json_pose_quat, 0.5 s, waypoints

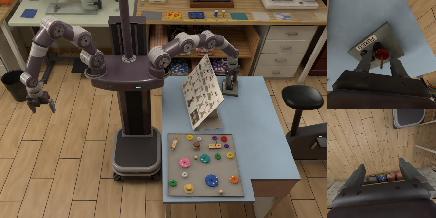R 321 -431 249, 0 0 -100, 0 100 0, 94. L -122 699 51, 18 13 -98, -57 82 0, 52. Base. Camera 1305 183 1374, -66 2 -75, 1 100 1
{"right": {"position": [0.321, -0.431, 0.249], "rotation": [0.000, 0.000, -1.000, 0.000], "gripper": 0.094}, "left": {"position": [-0.122, 0.699, 0.051], "rotation": [0.104, -0.296, 0.949, 0.034], "gripper": 0.052}, "base": [0.000, 0.000, 0.000]}

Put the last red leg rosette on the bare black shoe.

{"right": {"rotation": [0.001, 0.000, -1.000, 0.000]}, "left": {"position": [-0.122, 0.700, 0.062], "rotation": [0.104, -0.298, 0.948, 0.030], "gripper": 0.047}, "base": [0.001, 0.000, 0.000]}
